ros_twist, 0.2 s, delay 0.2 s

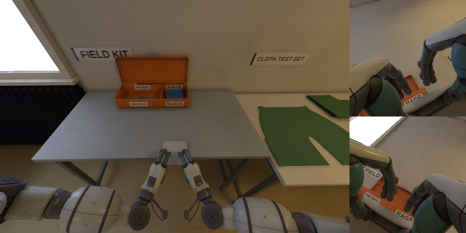R 501 -40 830, 84 32 -44, 41 16 90, 39, tips 22 28 153, 30 87 154, 6 87 154. L 502 43 830, 86 -30 -41, -39 13 -91, 44, tips 22 -24 153, 30 -89 155, 6 -89 154. Base. Head 0 45. Camera 196 0 1448, 71 0 -71, 0 -100 0

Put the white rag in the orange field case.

right_twist: {linear: {x: -0.003, y: 0.001, z: 0.008}, angular: {x: -0.01, y: 0.07, z: 0.00}}
right_gripper: {position: 0.031}
right_thumb: {thumb_x: 0.000, thumb_y: 0.030, thumb_z: -0.002}
right_index: {index_x: 0.000, index_y: -0.019, index_z: -0.003}
right_middle: {middle_x: 0.000, middle_y: 0.000, middle_z: 0.000}
left_twist: {linear: {x: -0.001, y: -0.001, z: 0.008}, angular: {x: 0.04, y: 0.10, z: 0.00}}
left_gripper: {position: 0.034}
left_thumb: {thumb_x: -0.002, thumb_y: -0.012, thumb_z: 0.000}
left_index: {index_x: 0.000, index_y: 0.005, index_z: 0.000}
left_middle: {middle_x: 0.000, middle_y: 0.008, middle_z: 0.000}
cmd_vel: {linear: {x: 0.000, y: 0.000}, angular: {z: 0.00}}
head: {pan: 0.00, tilt: 0.00}
